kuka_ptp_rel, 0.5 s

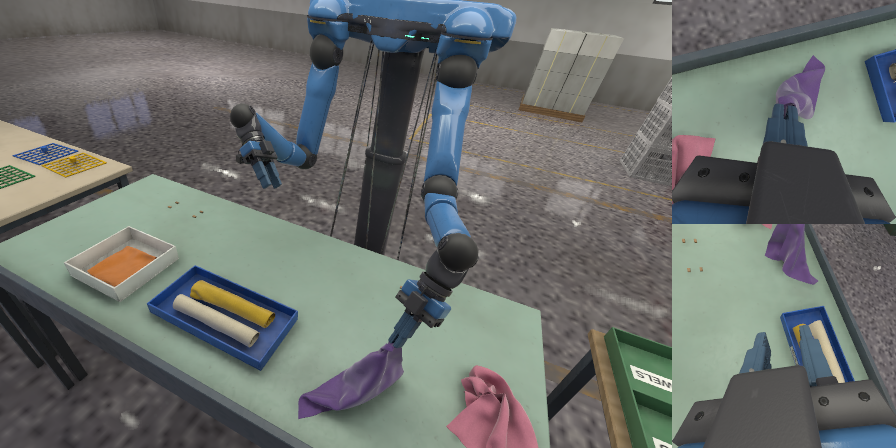R joints 18 9 126 54 -109 -77, 493 -169 357, 38 68 -63, 91 -16 38, 36. L joints 15 36 68 22 -78 -41, 733 308 237, 50 -25 -83, -44 -90 0, 3. Torso joints 789. Base. Camera 1186 326 824, -75 -31 -58, -43 90 8

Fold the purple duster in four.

R: PTP_REL {A1 0.06, A2 0.04, A3 0.06, A4 0.07, A5 -0.07, A6 0.05}
L: PTP_REL {A1 -0.62, A2 -1.73, A3 4.43, A4 -1.09, A5 -1.17, A6 -0.28}
L: GRIP(2.7)
